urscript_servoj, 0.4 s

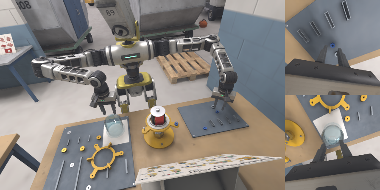R joints 112 47 -109 119 -78 81 -102, 378 -168 159, 0 0 -100, -17 -98 0, 45. L joints 104 80 -121 94 -88 73 -28, 390 472 47, 0 0 -100, -64 -77 0, 32. Torso joints 368. Base. Camera 928 -24 676, -78 6 -63, 16 98 -10
servoj([1.9510, 0.8174, -1.8948, 2.0693, -1.3628, 1.4120, -1.7731]) # right
rq_move(151) # right
servoj([1.8186, 1.4011, -2.1109, 1.6347, -1.5436, 1.2748, -0.4815]) # left
rq_move(180) # left
set_torso([0.368])
set_base([0.000, 0.000, 0.0000])

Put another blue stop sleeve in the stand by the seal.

servoj([1.7752, 1.3834, -2.1223, 1.6191, -1.5461, 1.2206, -0.4795]) # left
set_base([0.000, 0.000, -0.0002])
